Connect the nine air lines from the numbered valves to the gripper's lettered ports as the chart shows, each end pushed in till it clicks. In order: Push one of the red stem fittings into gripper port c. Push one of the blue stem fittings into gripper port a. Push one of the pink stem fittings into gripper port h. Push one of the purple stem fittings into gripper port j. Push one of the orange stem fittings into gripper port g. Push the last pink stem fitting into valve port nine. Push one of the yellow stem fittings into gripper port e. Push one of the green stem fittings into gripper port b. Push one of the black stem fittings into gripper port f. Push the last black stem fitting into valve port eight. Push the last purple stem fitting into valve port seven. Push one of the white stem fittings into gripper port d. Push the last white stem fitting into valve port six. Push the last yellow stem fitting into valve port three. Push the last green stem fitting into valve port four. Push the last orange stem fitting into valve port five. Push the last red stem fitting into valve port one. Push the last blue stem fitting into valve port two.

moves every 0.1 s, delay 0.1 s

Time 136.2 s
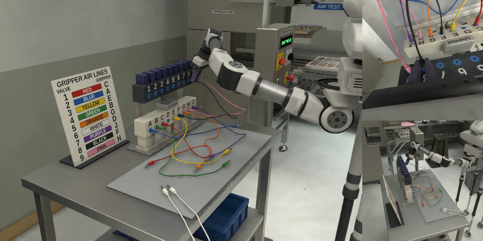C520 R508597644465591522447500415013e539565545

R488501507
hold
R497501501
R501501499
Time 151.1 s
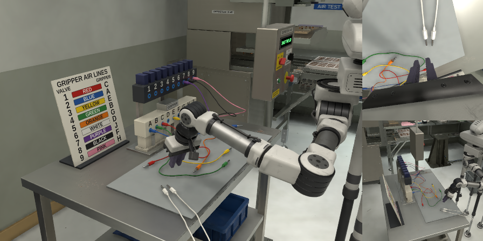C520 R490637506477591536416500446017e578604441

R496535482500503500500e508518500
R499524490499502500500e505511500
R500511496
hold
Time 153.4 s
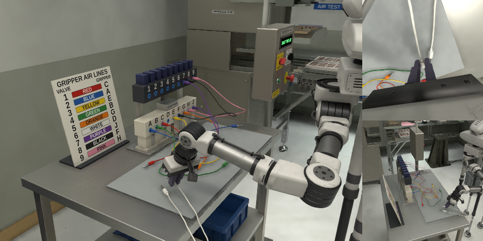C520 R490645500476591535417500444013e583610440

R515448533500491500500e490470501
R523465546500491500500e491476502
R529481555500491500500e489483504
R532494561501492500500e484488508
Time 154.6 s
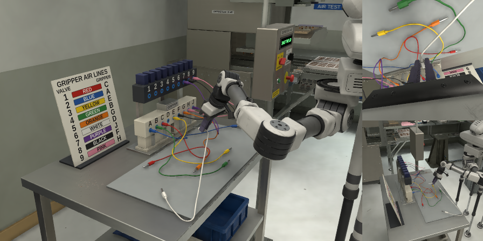C520 R516623561466591524440499420013e554586460

R475501564501496499500e464493562
R464503558501497500500e471498560
R459506553501497500500e478500553
R460514543
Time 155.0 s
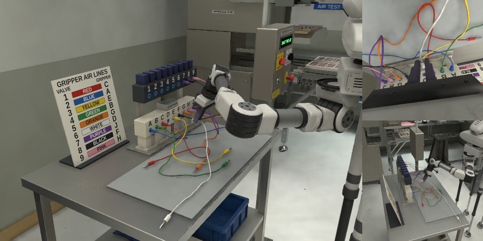C520 R509624587465591522445500416013e539582484

R464520533
R471524522
R478521513
R488514505
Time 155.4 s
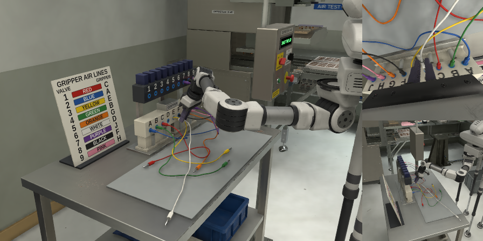C520 R495631601465591522446500416013e534586500

R495505501
hold
hold
R498500501500499500500
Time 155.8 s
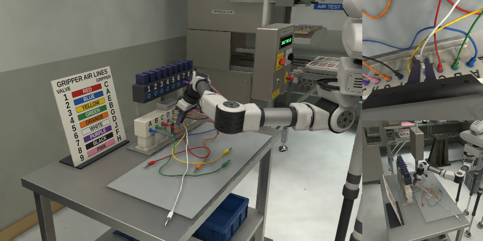C520 R492634603464591522446500416013e533588502

R497499502500499501500
R496499502
R496499502
R495500503
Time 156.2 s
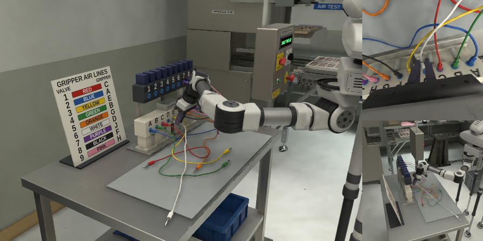C520 R491634603463590522447499415013e533588502

R494500504
R491500505e499496507
R489500506
R487500507
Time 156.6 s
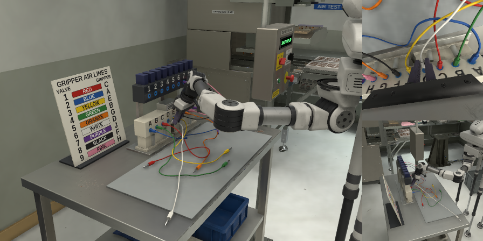C520 R488634605464591522447500415013e533588504

R486500508
R486500508
R485500509
R488500506
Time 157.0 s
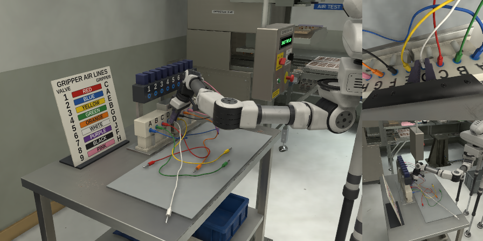C520 R484634608465591522447500415013e532587509

R492500504
R496500501
R500500499
R501500498
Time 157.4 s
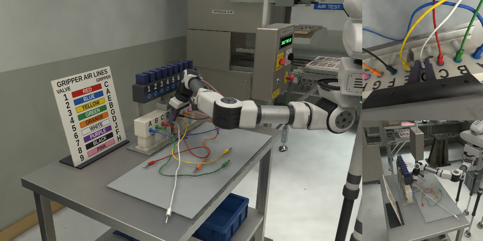C520 R484634608465591521447499415013e532588510

hold
hold
R501499499500499500514
R501499499500499500510
hold
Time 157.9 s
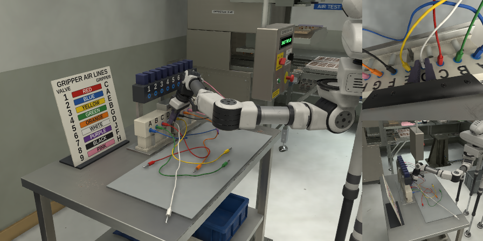C520 R484634608464590522447500415013e532588509

R501499498500500500500
R502498498
R509491494
R518482487500499500500e503488484
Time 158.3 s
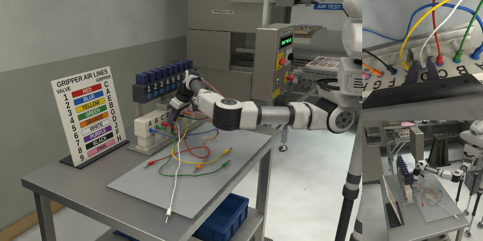C520 R484634607464590522447500415023e532588508

R523476472500495500500e506484471
R522478457500489499500e509484463
R513489441499481497500e512491456
R503500431499474497500e514496456
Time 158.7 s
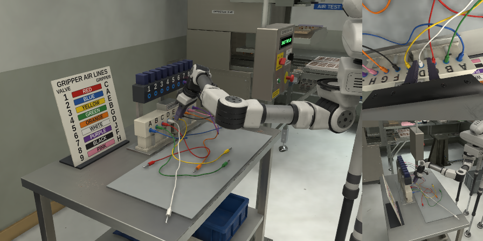C520 R492626598462590520453500412023e534583498

R496507426499470497500e517497454
R495508425499470496500e518499458
R495508424500470496500e521501457
R494508425500470496500e522502460
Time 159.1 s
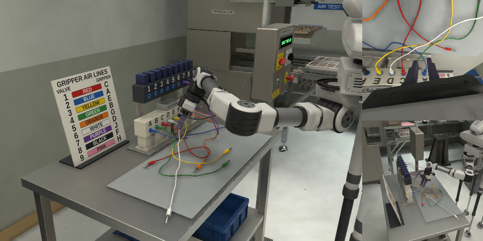C520 R492627569461592505489500401023e541581480

R494508425500470497500e523502463
R495508426500470497500e524503465
R495508426501470497500e525504467
R495508426501470497500e525504470
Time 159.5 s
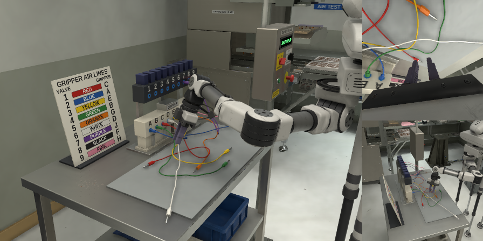C520 R490630540466593490530501405023e550582465

R495507426501471497500e525503473
R495507427501471497500e525503475
R495507427502471497500e523506478
R495507428502471498500e523505480
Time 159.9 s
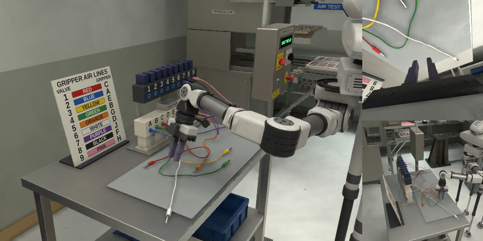C520 R489633510476595480565500424023e561584453

R495509429502471498500e519506484
R495513432502471499500e518508486
R496522443502473499500e511513491
R497534456501476499500e507518494
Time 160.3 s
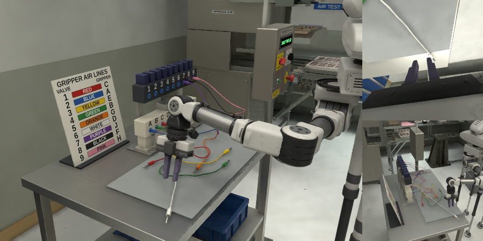C520 R487636482488596475590500456023e569587446

R498536473500482500500
R499530485500487500500
R500517495500493500500
R500507499
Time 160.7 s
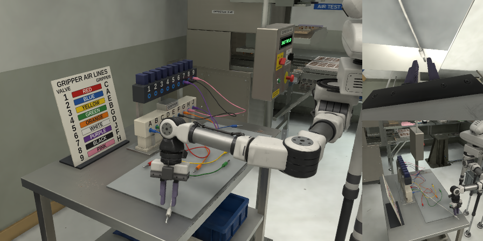C520 R486649469496596474598500482023e571594445

hold
hold
hold
R500505501498500500494
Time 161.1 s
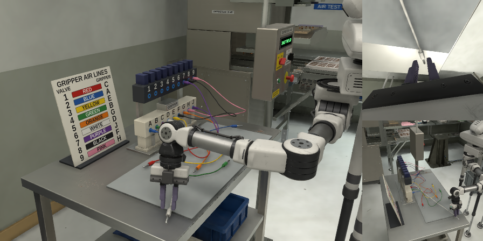C520 R486651469496596474599500484023e570595445

R501511502497500501500
R501515504
R501513503
R500509502e499502501
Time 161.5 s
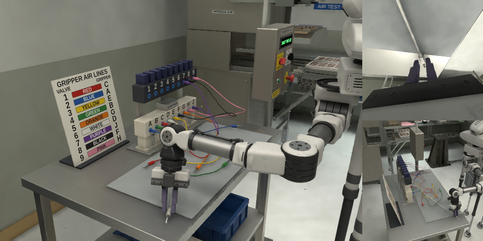C520 R487655470495596471599500484017e570597445

R500504500e500499500
Re501497499
R500500500500500500483
hold
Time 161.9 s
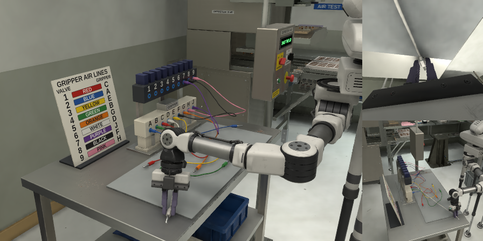C520 R487657470495596471599500484017e570597445

hold
hold
hold
hold
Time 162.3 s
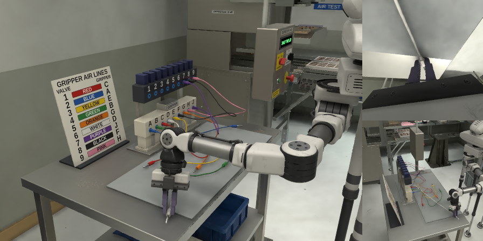C520 R487657470495596471599500484013e570597445

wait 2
R500485500500504500500
R499469500500507500500
R499450501500511500500
R500441502499514500500e505468497
R500434504499517500500e504463499
